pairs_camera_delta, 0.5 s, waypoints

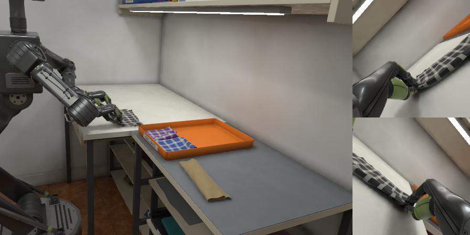R -285 17 1498, 55 67 49, 69 -70 18, 0, tips 16 35 125, 23 50 126, 8 48 126, -10 43 56, -22 42 51. L -379 -58 1695, 54 68 50, -76 64 -5, 0, tips 15 -38 125, 25 -46 124, 6 -49 126, -10 -43 56, -22 -42 51. Base. Camera 1318, 7 -95 -30

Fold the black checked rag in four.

R: position x=+15 y=-18 z=+1 rotation rx=-1.3 ry=-0.9 rz=+2.4 thumb thumb_x=+1 thumb_y=+22 thumb_z=-9 index index_x=-3 index_y=-12 index_z=-5 middle middle_x=-3 middle_y=-12 middle_z=-7 ring ring_x=+0 ring_y=+0 ring_z=+0 little little_x=+1 little_y=+0 little_z=+1 | L: position x=+14 y=-18 z=+1 rotation rx=-0.9 ry=-0.9 rz=+2.6 thumb thumb_x=+3 thumb_y=-25 thumb_z=-10 index index_x=-5 index_y=+8 index_z=-4 middle middle_x=-2 middle_y=+12 middle_z=-7 ring ring_x=+0 ring_y=+0 ring_z=+0 little little_x=+1 little_y=+1 little_z=+1 | base forward=+0 left=+0 turn_left=+0.0
